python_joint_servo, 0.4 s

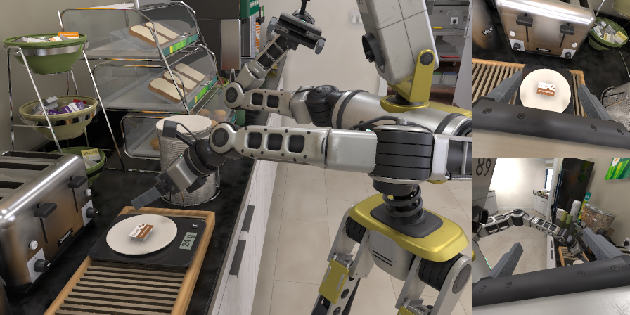R joints 62 73 42 139 -55 85 19, 177 -216 439, 73 67 -7, 64 -66 38, 110. L joints 105 -4 -104 68 -99 33 35, 570 -202 173, 53 -61 -58, -76 -65 -1, 100. Torso joints 413. Camera 845 492 562, -53 -75 -40, -82 58 -1
right.servo_j([1.087, 1.274, 0.736, 2.422, -0.965, 1.475, 0.339])
right.gripper.move(0.110)
left.servo_j([1.838, -0.062, -1.813, 1.185, -1.726, 0.581, 0.614])
left.gripper.move(0.100)
torso.move(0.413)

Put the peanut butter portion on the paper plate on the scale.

finish()
